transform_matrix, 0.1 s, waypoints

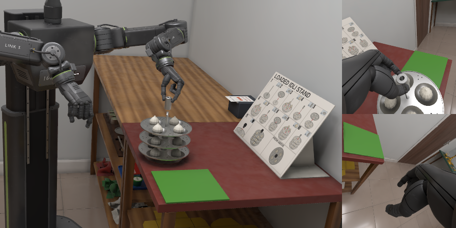R 513 -191 205, 0 0 -100, 96 27 0, 28, tips 13 11 104, 12 67 105, 5 37 62, -8 34 56, -18 33 50. L 513 172 216, 18 -44 -88, -92 -38 0, 10, tips 13 -23 104, 13 -54 105, 5 -37 53, -8 -36 47, -18 -35 43. Base. Camera 1566 -931 703, -65 69 -33, 70 71 9
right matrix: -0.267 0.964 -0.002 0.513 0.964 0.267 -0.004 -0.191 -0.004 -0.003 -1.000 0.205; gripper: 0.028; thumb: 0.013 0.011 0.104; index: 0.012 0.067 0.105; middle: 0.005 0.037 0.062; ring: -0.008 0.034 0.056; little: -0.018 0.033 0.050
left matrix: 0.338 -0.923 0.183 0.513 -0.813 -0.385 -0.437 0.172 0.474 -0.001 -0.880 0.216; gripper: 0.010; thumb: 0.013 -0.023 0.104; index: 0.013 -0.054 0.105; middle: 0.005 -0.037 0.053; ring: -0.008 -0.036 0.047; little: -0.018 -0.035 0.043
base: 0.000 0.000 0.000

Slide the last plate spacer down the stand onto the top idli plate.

right matrix: -0.265 0.964 0.004 0.512 0.964 0.265 -0.004 -0.190 -0.005 0.002 -1.000 0.205; gripper: 0.029; little: -0.017 0.033 0.050
left matrix: 0.343 -0.921 0.187 0.515 -0.810 -0.391 -0.437 0.173 0.475 -0.002 -0.880 0.208; gripper: 0.000; thumb: 0.015 -0.035 0.101; index: 0.015 -0.043 0.102; ring: -0.009 -0.036 0.047; little: -0.018 -0.034 0.043
base: 0.000 0.000 -0.001
